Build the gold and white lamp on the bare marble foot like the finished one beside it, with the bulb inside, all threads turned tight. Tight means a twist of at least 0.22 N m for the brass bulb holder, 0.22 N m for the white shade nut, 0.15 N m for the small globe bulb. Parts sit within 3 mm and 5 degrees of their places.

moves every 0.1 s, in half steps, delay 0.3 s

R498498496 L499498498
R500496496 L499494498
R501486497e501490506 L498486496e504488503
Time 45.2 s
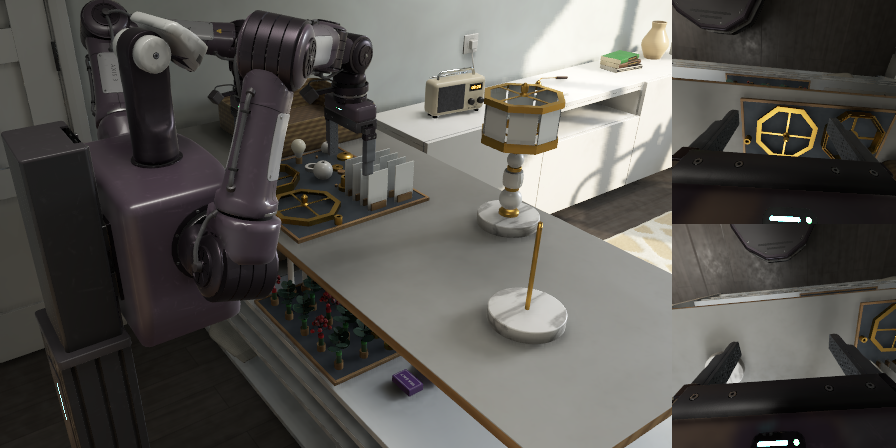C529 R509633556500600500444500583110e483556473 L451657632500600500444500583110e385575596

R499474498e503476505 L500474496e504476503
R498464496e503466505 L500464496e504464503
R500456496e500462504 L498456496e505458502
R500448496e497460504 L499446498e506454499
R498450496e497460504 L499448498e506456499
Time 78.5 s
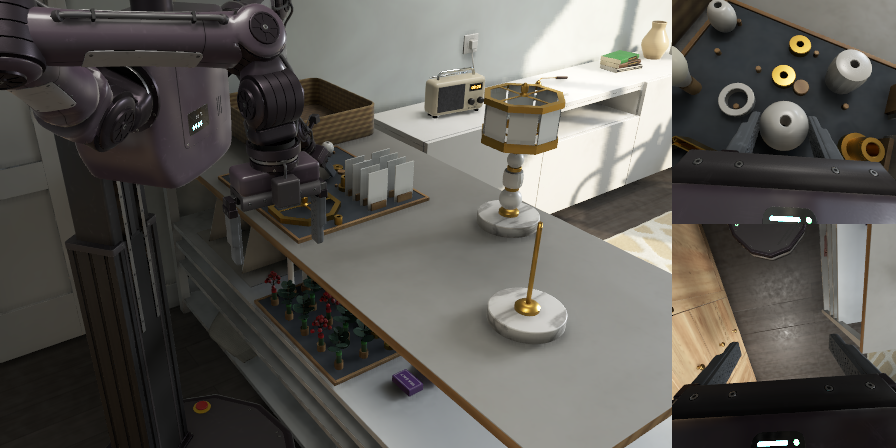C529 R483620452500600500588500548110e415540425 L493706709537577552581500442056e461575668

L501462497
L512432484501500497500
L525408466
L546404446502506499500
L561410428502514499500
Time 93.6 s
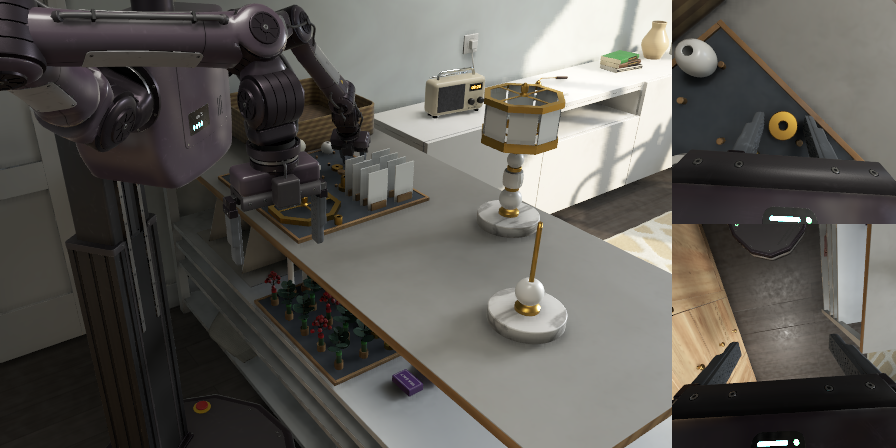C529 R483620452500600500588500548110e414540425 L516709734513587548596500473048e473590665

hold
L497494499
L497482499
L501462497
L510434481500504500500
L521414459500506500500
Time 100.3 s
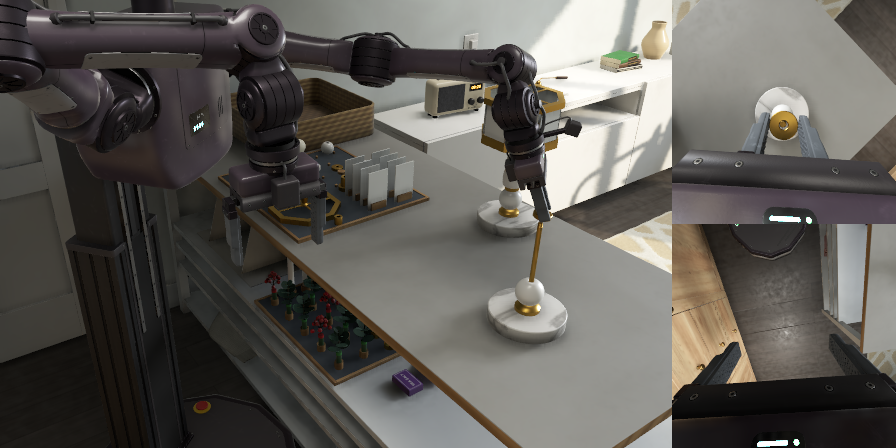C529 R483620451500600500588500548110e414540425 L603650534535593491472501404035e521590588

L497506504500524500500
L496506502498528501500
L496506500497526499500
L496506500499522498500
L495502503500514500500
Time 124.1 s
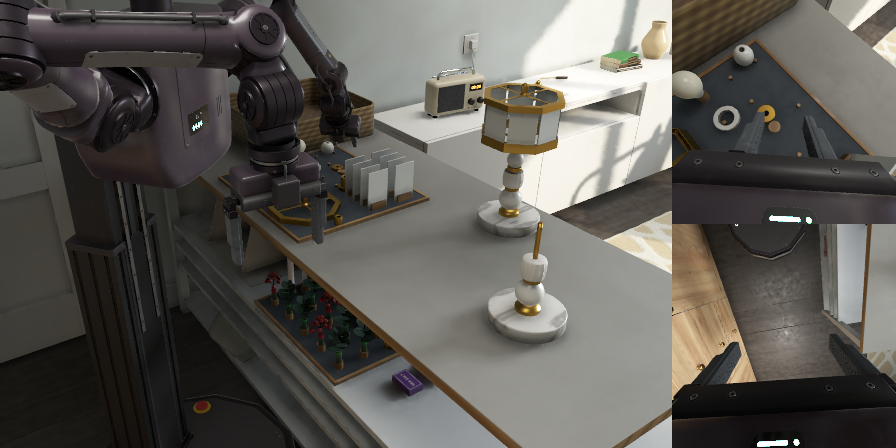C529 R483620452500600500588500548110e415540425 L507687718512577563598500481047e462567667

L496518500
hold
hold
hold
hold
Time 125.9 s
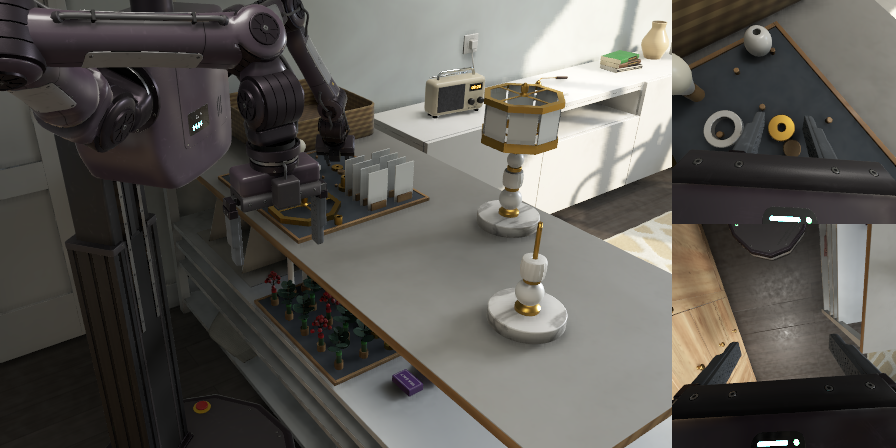C529 R483620452500600500588500548110e415540425 L503706726506577564599500490047e469582667

L499496498500500500460
L499498498500500500460
hold
L497498499500500500460
L499498498500500500490
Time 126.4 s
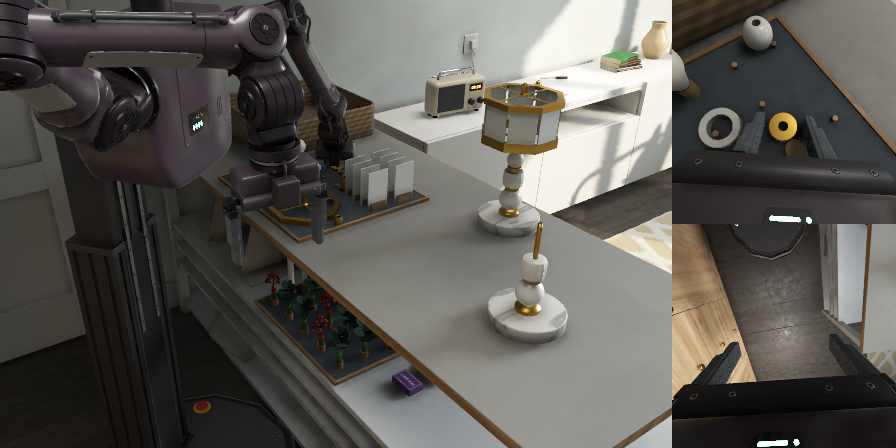C529 R483620452500600500588500548110e415540425 L502708726506577564600500490047e471585666

L499494498500500500490
L499480498500500500490
L500460496
L511430478500502500500
L524408455500506500500
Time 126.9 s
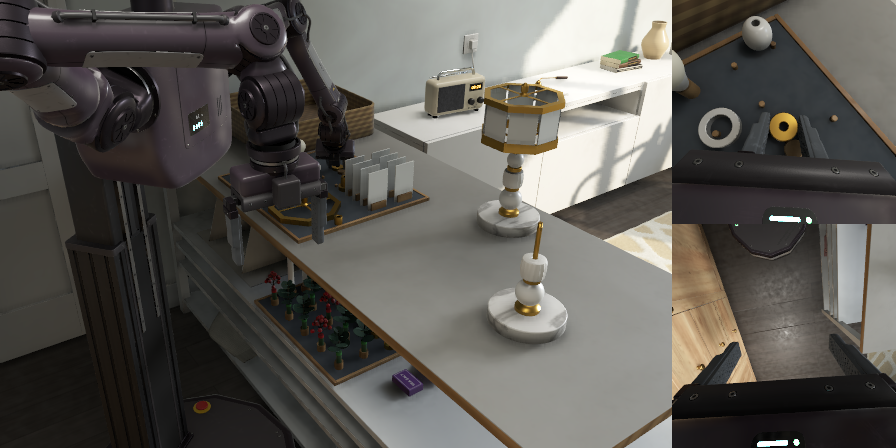C529 R484620452500600500588500548110e415540425 L502708726506577564600501490034e471585666

L537408430500512500500e462440505
L551418409500518500500
L560428400500524500500
L562438396501526502500
L566444391499528503500
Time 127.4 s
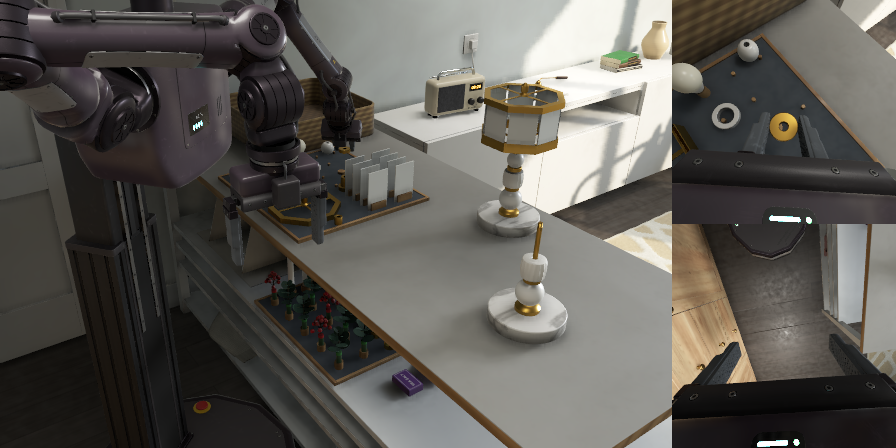C529 R483620452500600500588500548110e415540425 L509688714510577563599501483034e463570667

L567448389499532503500
L567452389499534503500
L566456387499534503500
L569458388498536501500
L573462386498538501500
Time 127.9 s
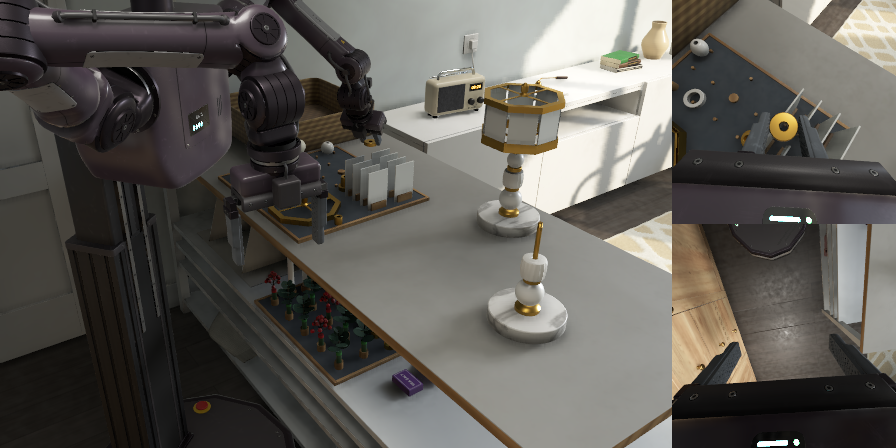C529 R484620452500600500588500548110e415540425 L528672684525578558590503457034e459565667

L573464386498538501500
L572466384498538501500
L572468381497540499500
L571472382497540499500
L567476380499540498500
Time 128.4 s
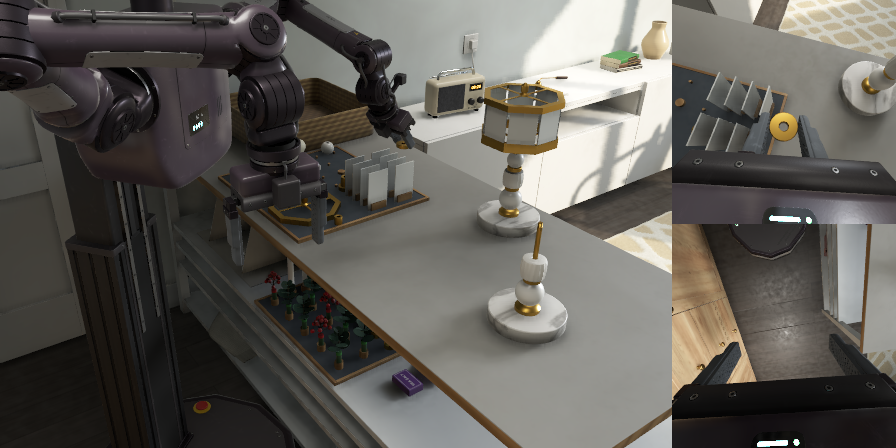C529 R484620452500600500588500548110e415540425 L548661653542579544569503428034e466573667

L566480378499540498500
L562482375499538498500e565552460
L559482373498538496500e562544455
L556484372498538496500e560538452
L553486371498536496500
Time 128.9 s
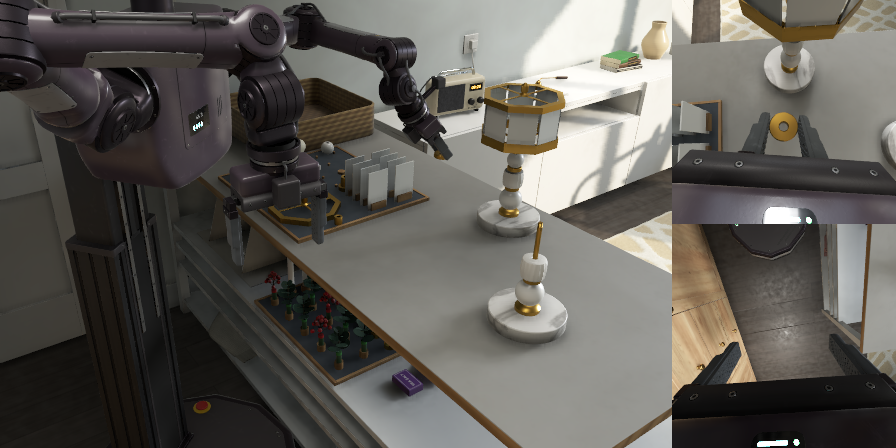C529 R483620452500600500588500548110e415540425 L568655619556580524537502407034e481589661

L551484370498534496500
L549486371498534496500
L547486372498530496500
L545486373498528496500
L541488382498524496500
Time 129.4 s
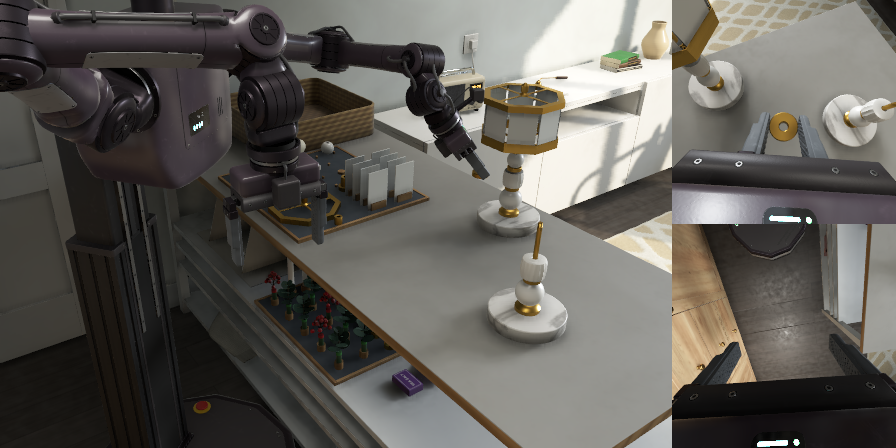C529 R483620452500600500588500548110e414540425 L584651583562578502503501400034e498600646

L536492394499520498500
L532494408499516498500
L525496420499512498500
L520498437499508498500
L516502450499506498500
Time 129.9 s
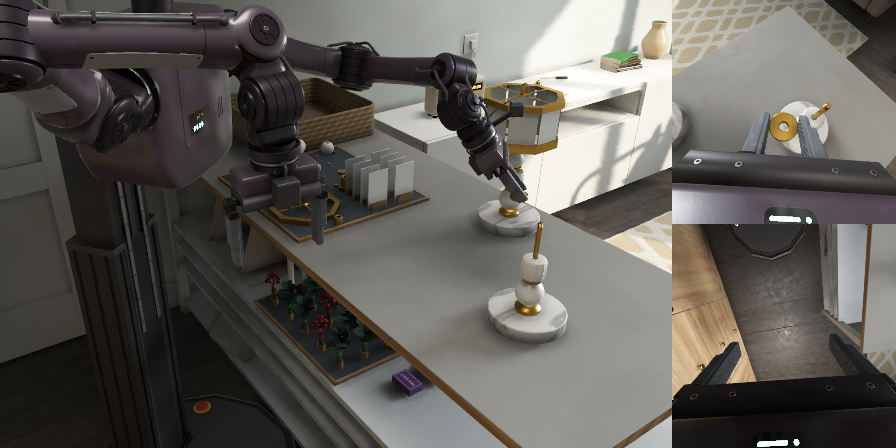C529 R483621451500600500588500548110e414540425 L597649550562577487479500402034e512604625

L511506465
L506506478
L502504492
hold
hold
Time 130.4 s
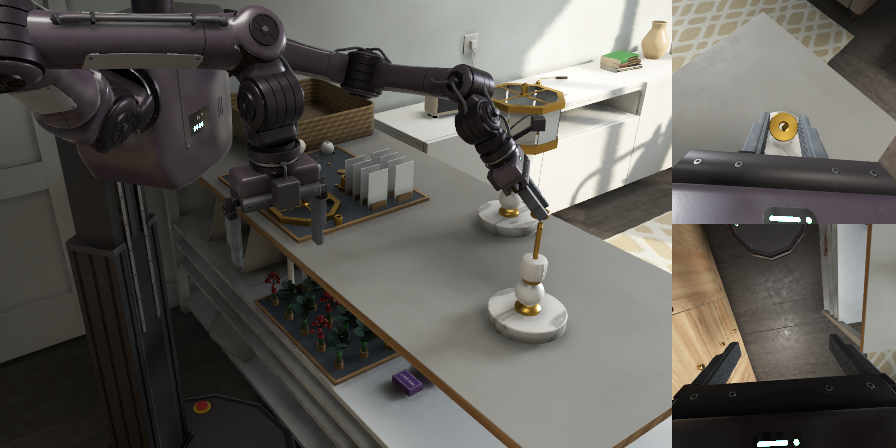C529 R483621451500600500588500548110e414540425 L602650535562577483473500404034e517604611

hold
L498498501
hold
hold
L496502502
L496506502500506500500
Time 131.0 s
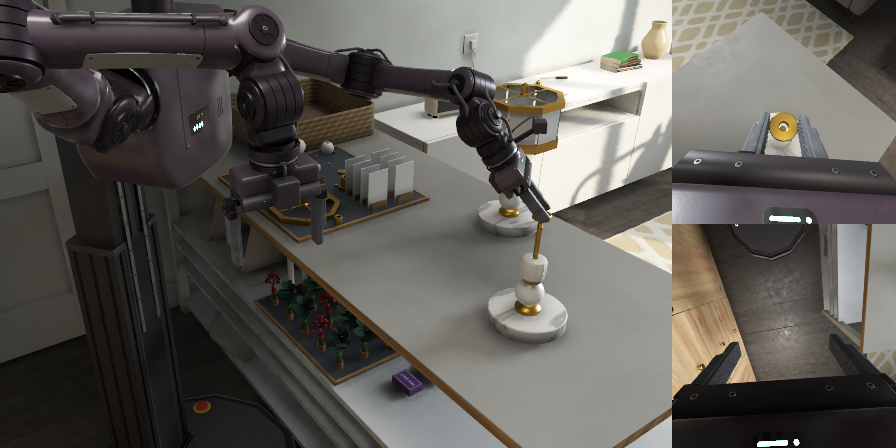C529 R483620451500600500588500548110e414540425 L603651534562577483473500404034e517604610

L496508502500514500500
L496506502500522500500
L496506502500526500500
L496506500500526500500
L497506499499524498500
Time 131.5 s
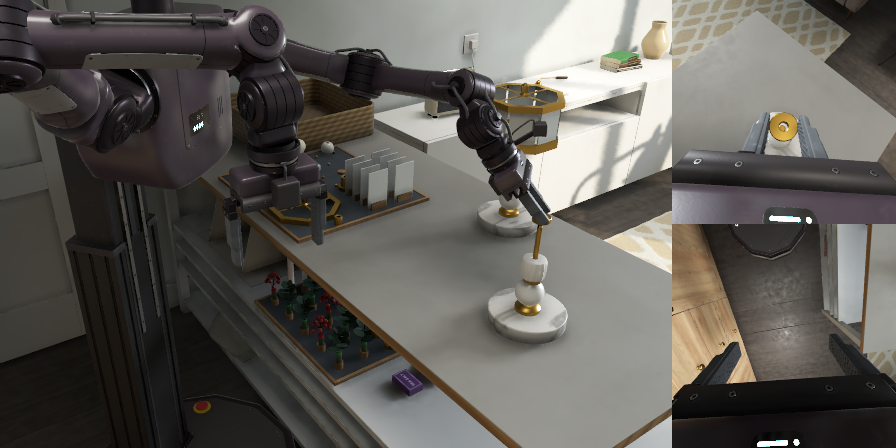C529 R483621451500600500588500548110e414540425 L603652534561577480468500405034e516604611

L497504499497518499500
hold
hold
hold
hold
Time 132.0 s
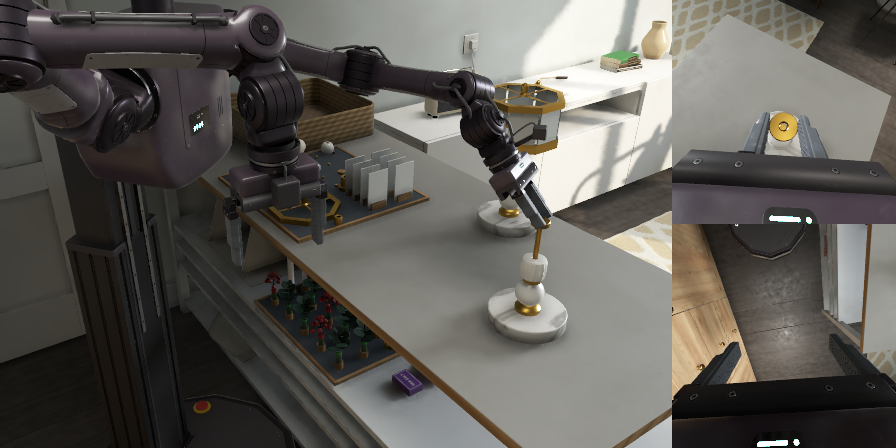C529 R483620451500600500588500548110e414540425 L602654534555576466448500415034e515604616

hold
L496498502
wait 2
L496496502
hold
L496500502
L496512502
L496530502
L498552501
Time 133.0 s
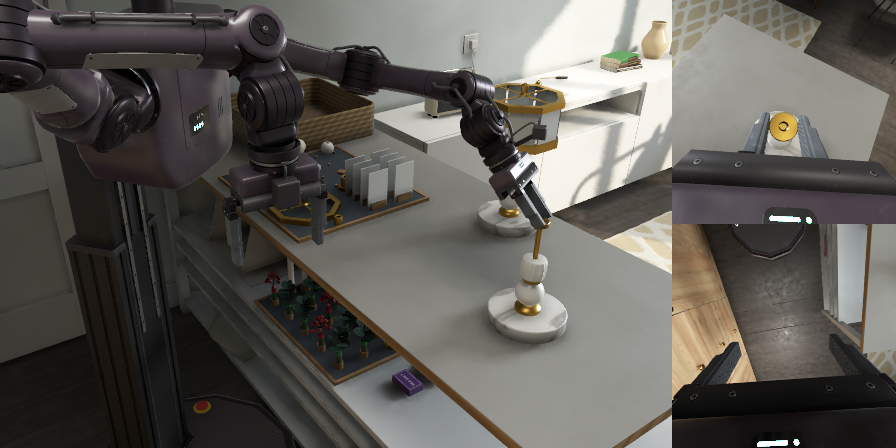C529 R483621451500600500588500548110e414540425 L602654534555576466448499415034e515604616

L496568502501500502500
L496556502
L496536502
L496524502
L496518502
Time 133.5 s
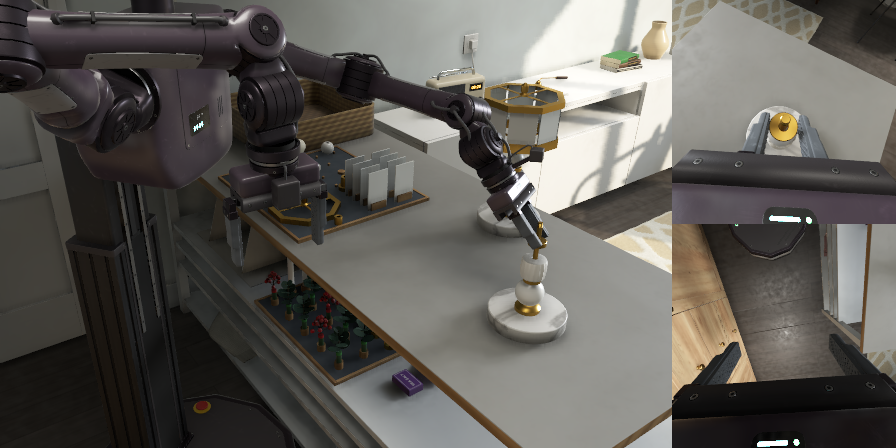C529 R483621451500600500588500548110e414540425 L602667534555577466448500415034e514607615

L496508502
hold
hold
L496498502500500500515
hold
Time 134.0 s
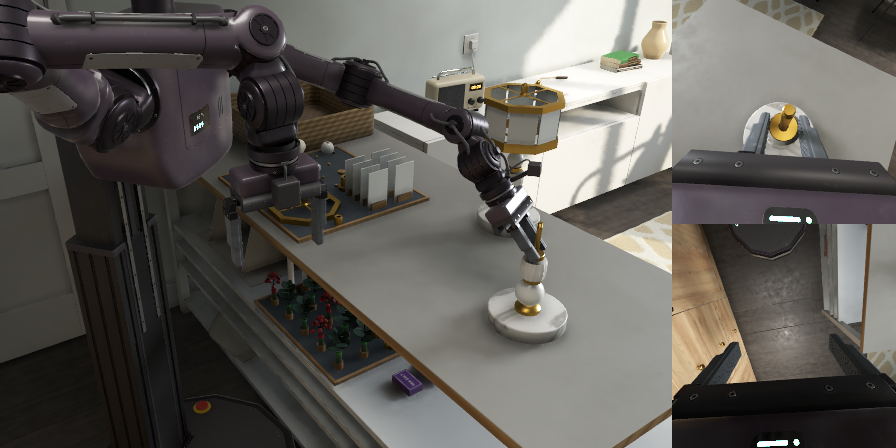C529 R483621451500600500588500548110e414540425 L602672534555577466448500415034e513610614

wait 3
L498498501
L498496501
L489484506
L480470513
L467454522
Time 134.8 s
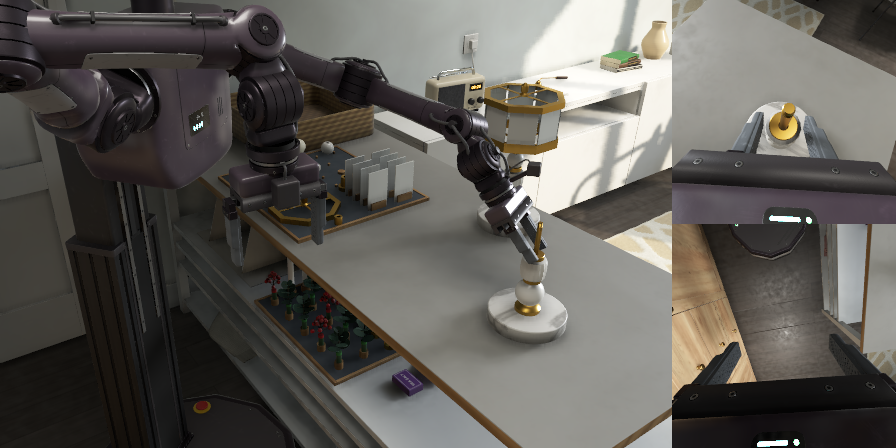C529 R483620451500600500588500548110e414540425 L602672534555577466448500415049e513610614

L455444531
L458460552500492500500
L465484574500484500500
L465502600501476502500
L461508621501468502500
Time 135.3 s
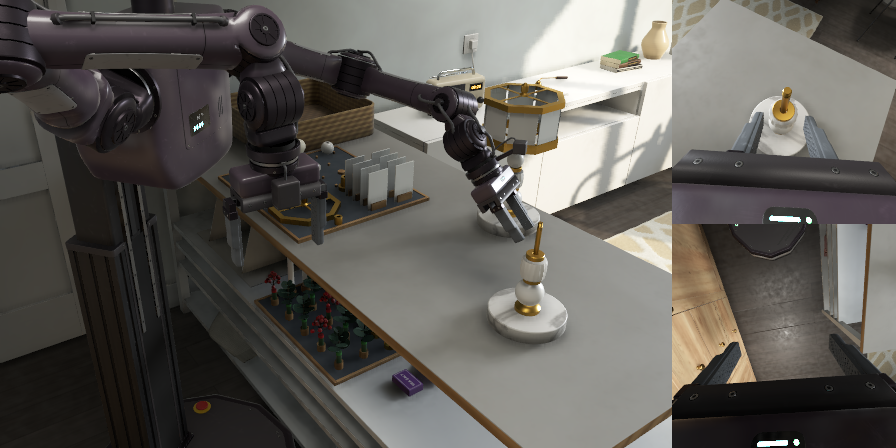C529 R483620451500600500588500548110e414540425 L594662540555576467449500414049e511607623

L457510630501462502500
L458510632501456502500
L458512632501452502500
L459514631501450502500
L458514632501446502500
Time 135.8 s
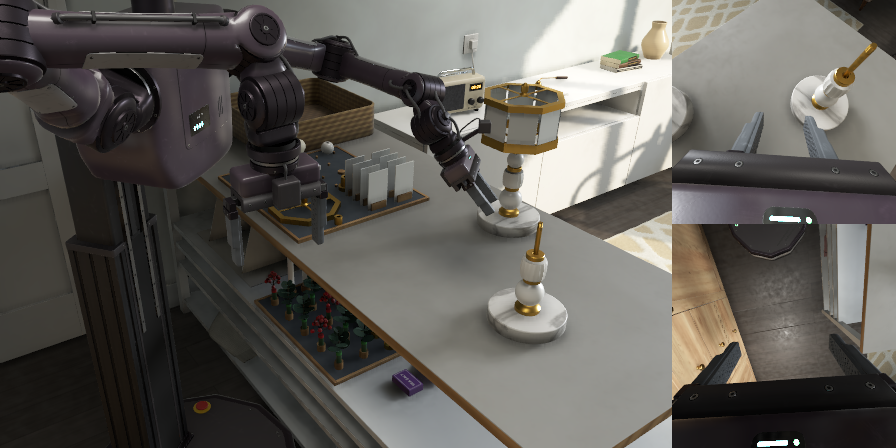C529 R483620452500600500588500548110e414540425 L584663571562577484476500403049e500604643

L456514633501444502503
L454514634501442502500
L454514634503442501500
L451514633503440501500
L449514632501438502500
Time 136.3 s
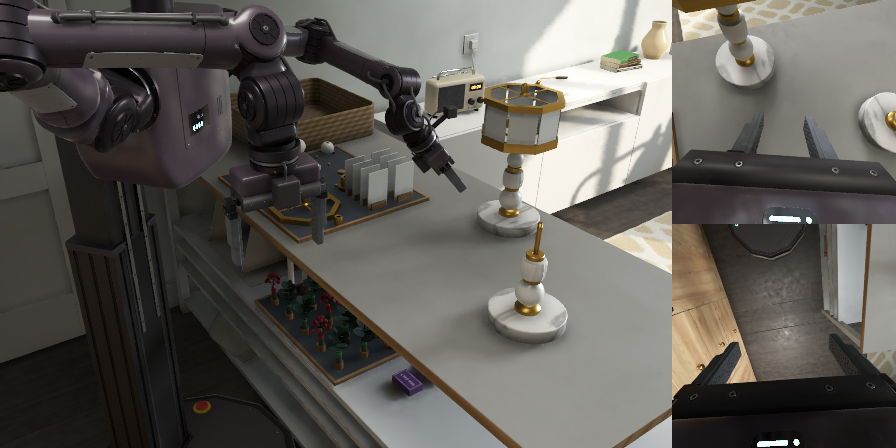C529 R483620452500600500588500548110e414540425 L572667608560578516526500404049e487597657

L448512630503438501500
L445512630503440501500
L442512629502440499500
L439512626502442499500
L437510623502444499500
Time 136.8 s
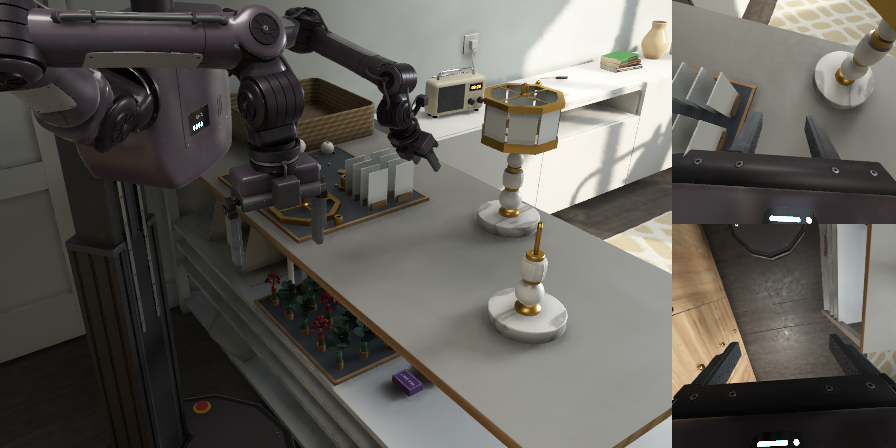C529 R483620452500600500588500548110e415540425 L558671644541578548575502433052e480591661

L436510621502446499500
L433508620500448500500
L431508617500452500500
L432508614502456499500
L435506612501462497500
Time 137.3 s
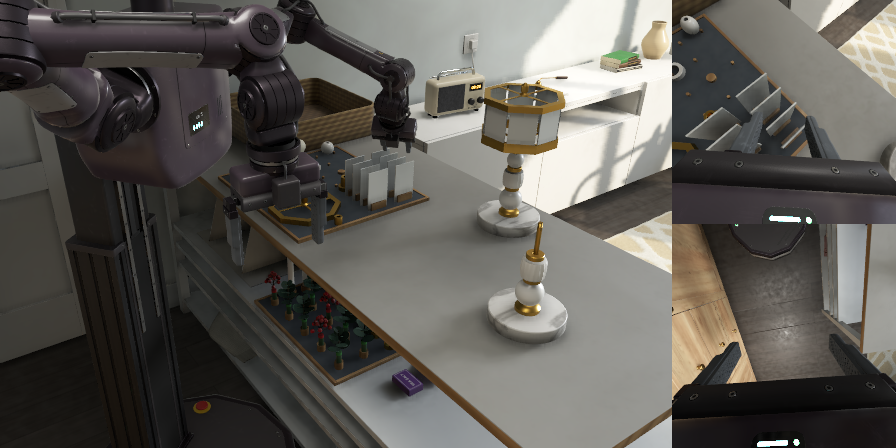C529 R483620452500600500588500548110e415540425 L541674679511577563598501482052e476586664

L440506600499468498500
L448504585500476500500
L462502561500484500500
L477500537502490499500
L489498517
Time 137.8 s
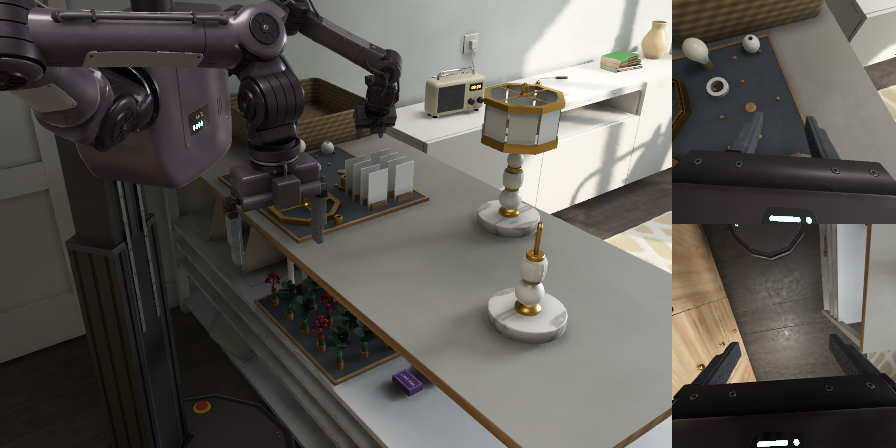C529 R483620452500600500588500548110e415540425 L524677710488577563598500519052e472581666

L495498503500500500500
hold
hold
hold
hold
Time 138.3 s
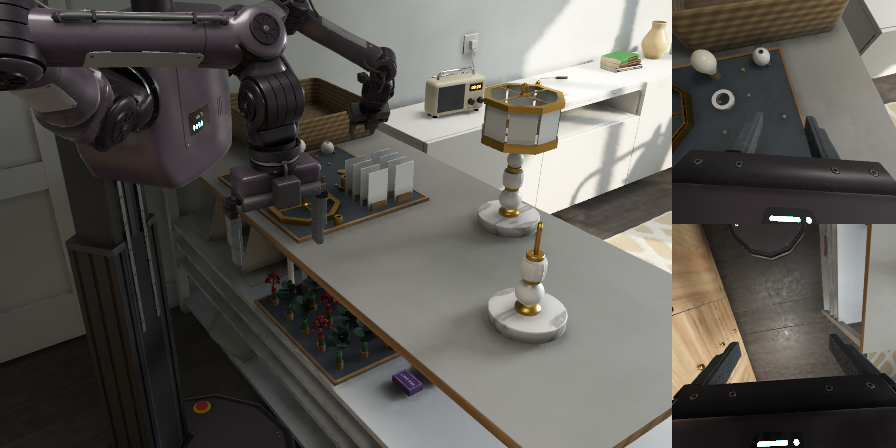C529 R484620452500600500588500548110e415540425 L520677717484577562597500525052e471580666

hold
L498498496
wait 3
B497502500
B490509500
B479518500
B468526500
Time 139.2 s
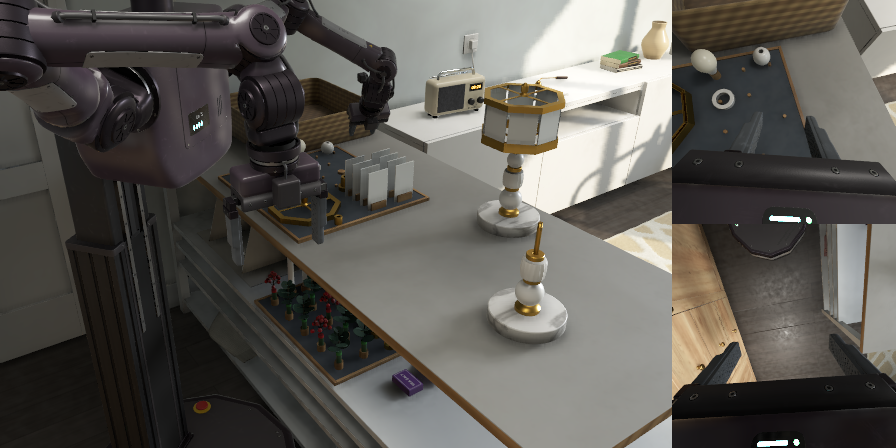C529 R483620452500600500588500548110e415540425 L520677717484577562597500525052e471580666

B460532500
B456536500
B455537500
B457535500
B462531500
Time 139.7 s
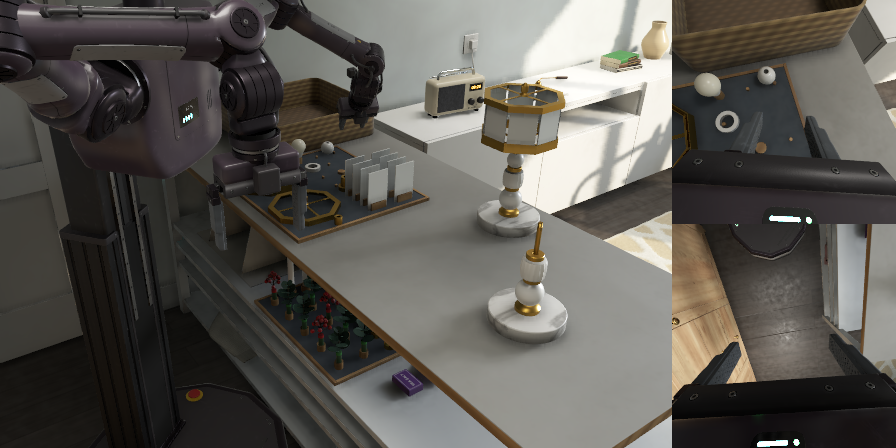C529 R474621465500600500588500548110e404540439 L510677731484577562597500525052e462580680

B470526500
B479518500
B489509500
hold
hold
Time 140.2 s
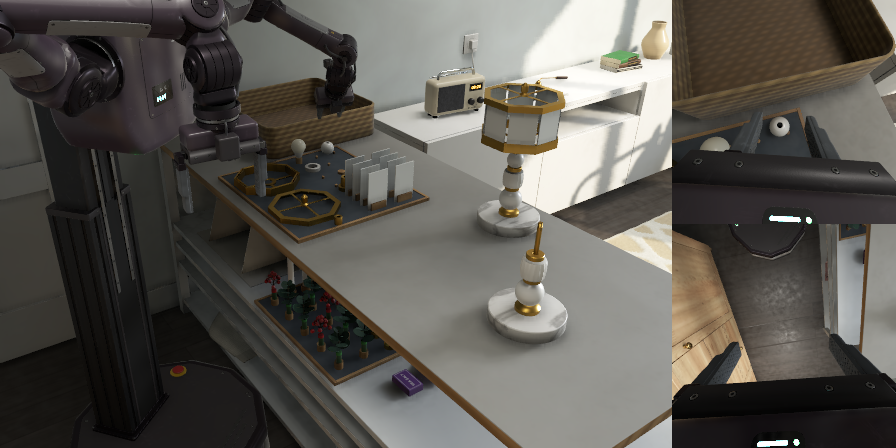C529 R458620491500600500588500548110e390540463 L494678756484577562597500525052e446581705

hold
hold
hold
hold
hold
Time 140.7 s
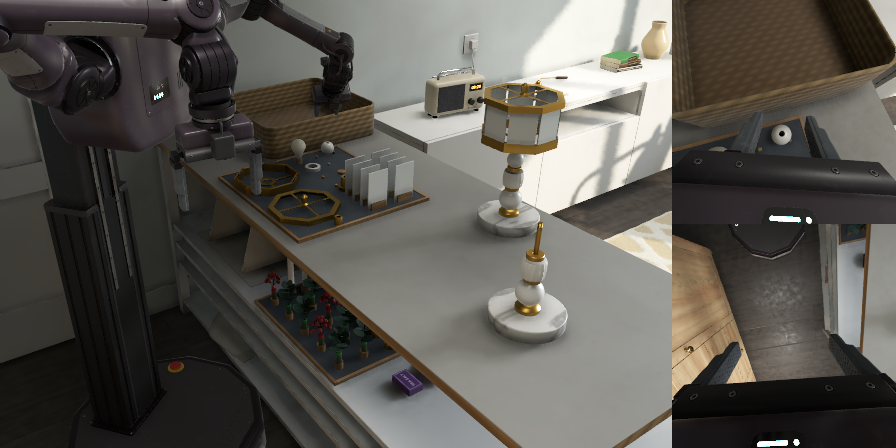C529 R457621492499600501588500548110e388540466 L493677758484576562597500525052e445581707

hold
hold
L497500499
L497512499
L497528499
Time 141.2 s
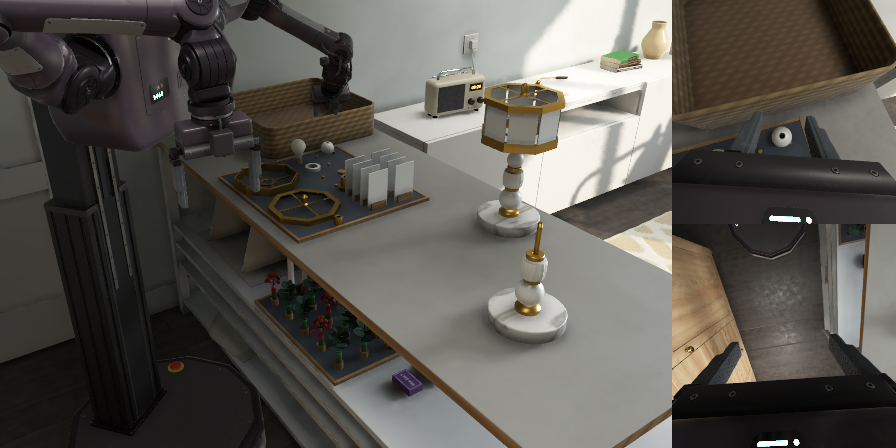C529 R456620493500600500588500548110e388540466 L493677759484577562597500525052e444580708

L498552501
L500574500
L501580497
L501576497
L499566498
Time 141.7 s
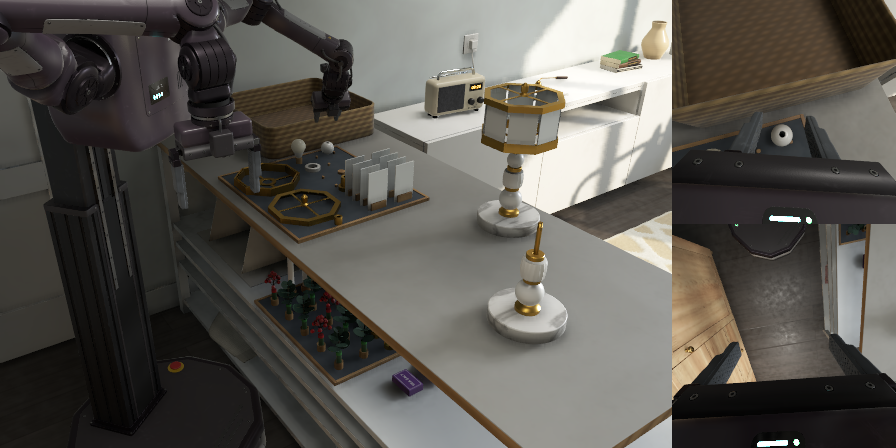C529 R456620493500600500588500548110e388540466 L493684759484577562597500525052e446585707

L497552499
L497534499
L497520499
L497508499
L499500498500500500460
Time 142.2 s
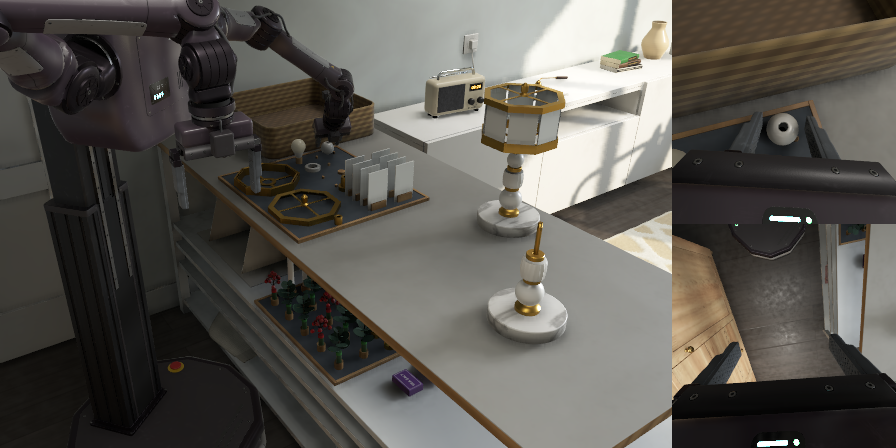C529 R457620493500600500588500548110e387540466 L493704759484577562597500525052e452600702

L499496498500500500460
L499498498500500500460
L497498499
L499498498502500499460
hold
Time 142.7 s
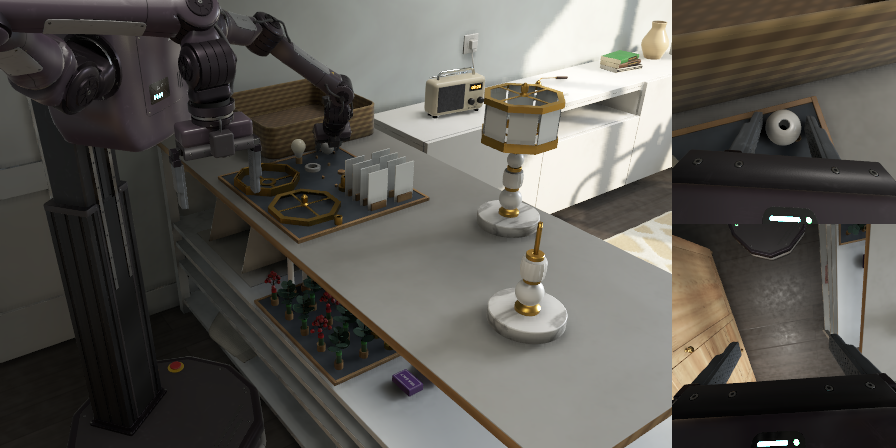C529 R456620493500600500588500548110e388540466 L494708759484577562597500525052e452602701

L499494498
L499482498
L501466493499502498500
L510454472500506500500
L523450446501510502500
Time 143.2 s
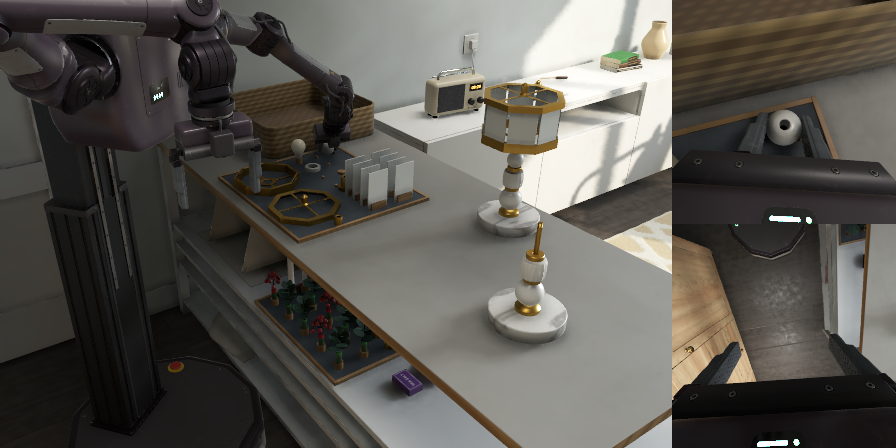C529 R456620493500600500588500548110e388540466 L493707759483576563597500525040e452602701

L539444420499522503500
L551440400499534503500
L556442393499544503500
L557444390498550505500
L556446388498556505500
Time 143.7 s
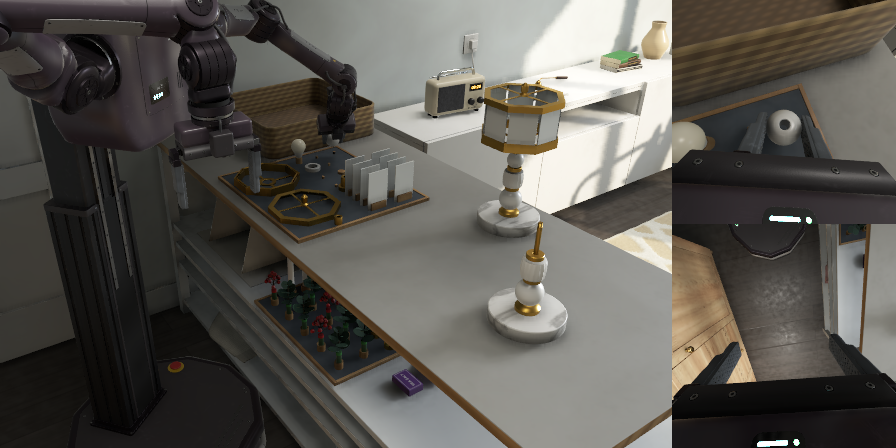C529 R456620493500600500588500548110e388540466 L499696748490577564599501515040e450593704

L556450388497560504500
L556452384496562502500
L554456380496562500500
L553464374496562497500
L548470370498564496500
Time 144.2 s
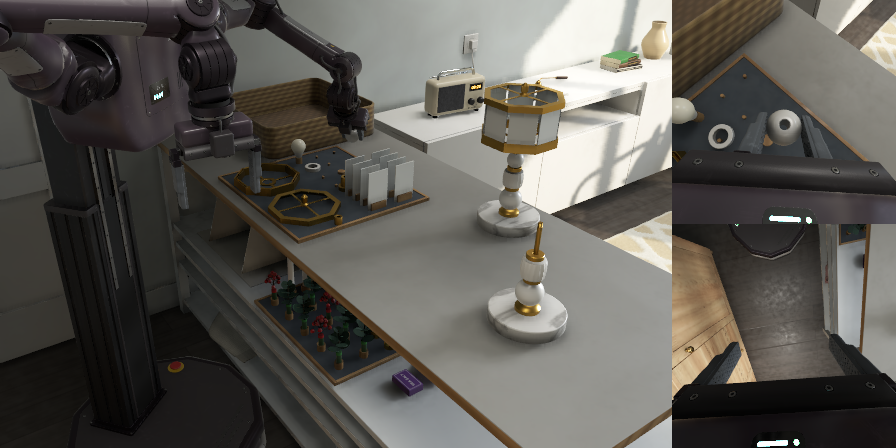C529 R456620493500600500588500548110e388540466 L516681717518578560594505466040e448586706

L544472367498562496500
L542474368497560495500
L542476366497556495500
L541474369497550495500
L538476377498542496500
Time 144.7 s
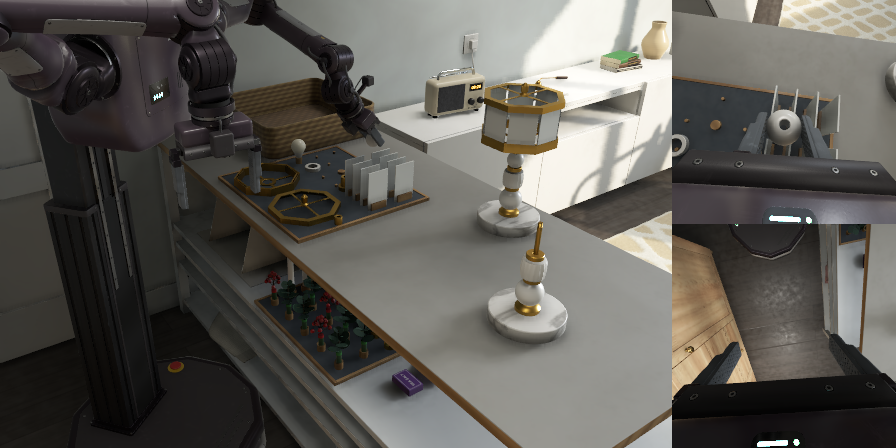C529 R456620493500600500588500548110e388540466 L530671682549578538558503418040e447584706

L532480392499532498500
L522484422499520498500e534532475
L511490453500512500500
L504492478
hold
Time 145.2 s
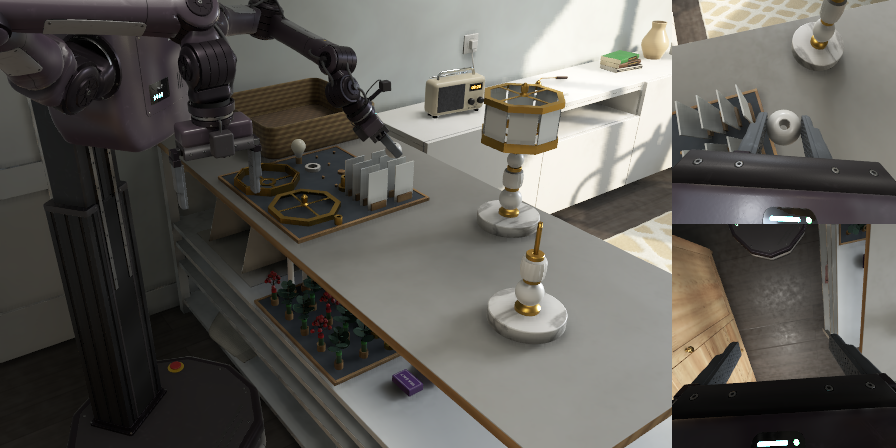C529 R456620493500600500588500548110e388540466 L542665648563577511517500402040e455594702

hold
hold
hold
hold
L498500501
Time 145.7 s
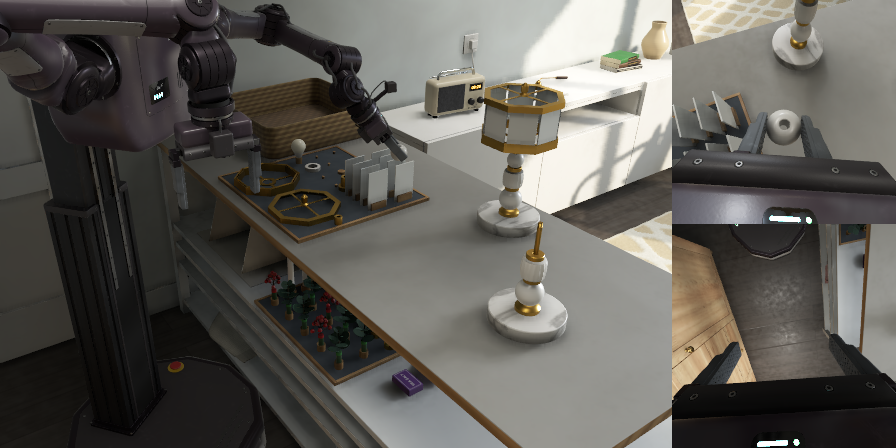C529 R456620493500600500588500548110e387540466 L544664641563577508512500401040e458596699

hold
L496498502
hold
hold
hold
B502499500
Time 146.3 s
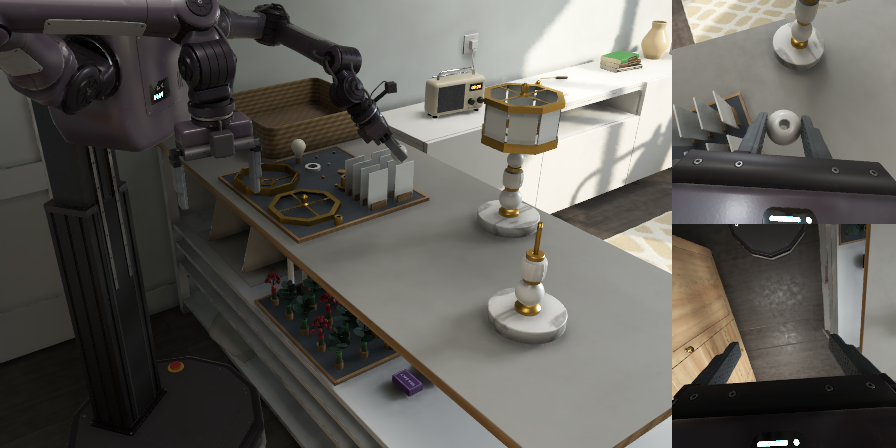C529 R456620493500600500588500548110e387540466 L544664642563577508512500401040e458596700

B508494500
B516487500
B524480500
L501500490502500499500 B532475500
L501498493 B538470500
L499498498 B543466499
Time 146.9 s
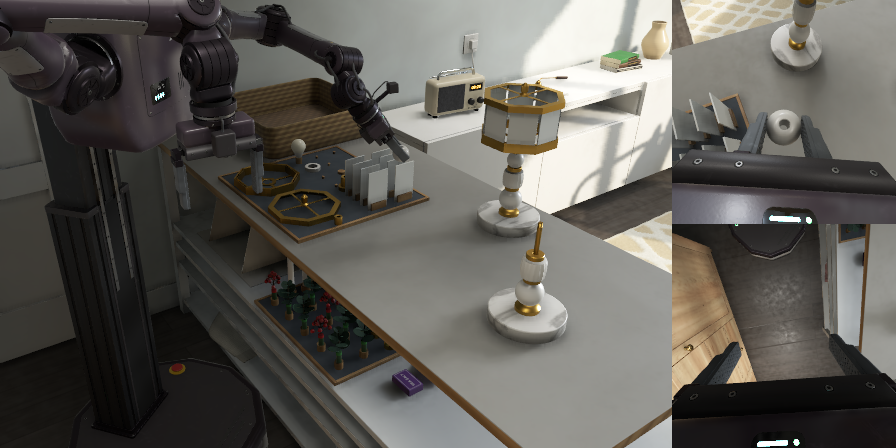C529 R458620491500600500588500548110e390540463 L545664639564577508512500401040e460596696

B546463499
B548461500
B549461500
B548462500
B546464500
